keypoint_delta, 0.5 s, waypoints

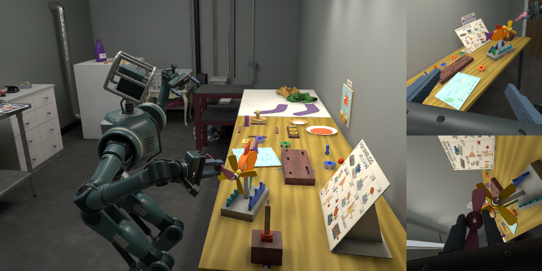R 34 463 1052, 82 18 55, -24 97 5, 27. L -84 368 1872, 60 27 -75, -78 44 -46, 110. Base. Camera 709, -1 32 95, 100 3 0

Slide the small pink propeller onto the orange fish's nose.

R504543516500509494512455499 L500500500 B500500500
